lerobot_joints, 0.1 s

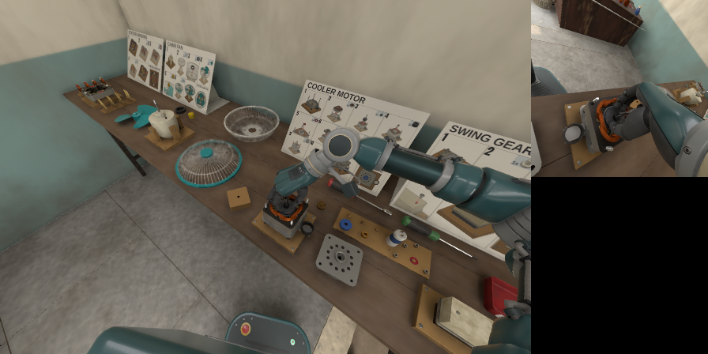R joints 84 41 -89 110 112 -62 -49, 415 10 116, 0 1 -100, -35 94 1, 28, tips 15 25 125, 23 68 125, 7 68 125, -10 40 66, -21 39 59. Torso joints 647. Base. Camera 129 13 565, 63 13 -76, 20 -98 0
{"j1.pos": 83.8, "j2.pos": 41.0, "j3.pos": -88.7, "j4.pos": 109.6, "j5.pos": 111.9, "j6.pos": -62.1, "j7.pos": -49.0, "grip.pos": 29, "thumb_x.pos": 14.9, "thumb_y.pos": 25.5, "thumb_z.pos": 124.5, "index_x.pos": 23.3, "index_y.pos": 67.7, "index_z.pos": 124.9, "middle_x.pos": 6.6, "middle_y.pos": 68.5, "middle_z.pos": 125.0, "ring_x.pos": -10.0, "ring_y.pos": 40.2, "ring_z.pos": 66.2, "little_x.pos": -21.5, "little_y.pos": 38.8, "little_z.pos": 59.1, "t1.pos": 647.1, "forward.pos": 0.0, "left.pos": 0.0, "turn_left.pos": 0.0}

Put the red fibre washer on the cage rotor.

{"j1.pos": 84.3, "j2.pos": 41.1, "j3.pos": -88.3, "j4.pos": 109.8, "j5.pos": 112.3, "j6.pos": -62.6, "j7.pos": -48.6, "grip.pos": 29, "thumb_x.pos": 15.0, "thumb_y.pos": 25.6, "thumb_z.pos": 124.5, "index_x.pos": 23.3, "index_y.pos": 67.5, "index_z.pos": 124.9, "middle_x.pos": 6.6, "middle_y.pos": 69.1, "middle_z.pos": 125.2, "ring_x.pos": -10.1, "ring_y.pos": 40.0, "ring_z.pos": 65.9, "little_x.pos": -20.9, "little_y.pos": 38.9, "little_z.pos": 58.7, "t1.pos": 647.1, "forward.pos": 0.0, "left.pos": 0.0, "turn_left.pos": 0.0}
